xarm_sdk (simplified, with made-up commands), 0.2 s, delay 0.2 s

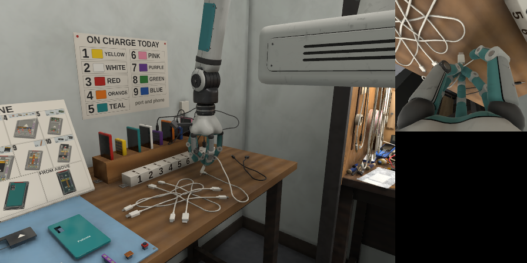R 486 -52 71, 0 0 -100, -22 -98 0, 0, tips 0 -6 144, 38 -12 147, 5 5 143, -5 9 146, -9 -1 147. Base. Camera -31 560 354, 65 -72 -23, -74 -67 -1
arm.set_servo_cartesian([486.2, -52.5, 70.6, 179.8, -0.1, -12.6])
arm.set_gripper_position(0)
arm.move_thumb(0.0, -5.9, 144.3)
arm.move_index(38.2, -12.2, 146.6)
arm.move_middle(5.1, 5.4, 143.2)
arm.move_ring(-5.4, 9.5, 146.4)
arm.move_little(-9.4, -1.1, 146.6)
base.move(0.0, 0.0, 0.0)

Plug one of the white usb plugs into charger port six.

arm.set_servo_cartesian([505.9, -65.3, 97.5, 174.6, -0.6, 3.5])
arm.move_thumb(0.0, 8.8, 134.2)
arm.move_index(48.2, -15.2, 146.6)
arm.move_middle(-3.2, -4.6, 134.8)
arm.move_ring(1.6, -2.2, 138.4)
arm.move_little(4.4, 1.6, 138.4)
